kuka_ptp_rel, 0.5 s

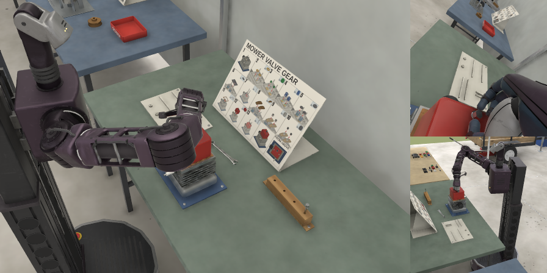R joints 117 39 -118 120 115 -35 -19, 396 -9 208, 0 0 -100, 8 100 0, 8, tips 15 25 91, 15 54 92, 5 36 62, -8 34 55, -18 33 50. Torso joints 652. Base. Camera 209 -927 1080, 20 68 -70, 96 -27 1

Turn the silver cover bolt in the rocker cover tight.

PTP_REL {A1 -0.72, A2 0.09, A3 0.77, A4 -0.39, A5 0.70, A6 -0.80, A7 -1.91}
GRIP(2.0)
SET_thumb({thumb_x 0.5, thumb_y 0.8, thumb_z -1.7})
SET_index({index_x 0.6, index_y -4.4, index_z -1.4})
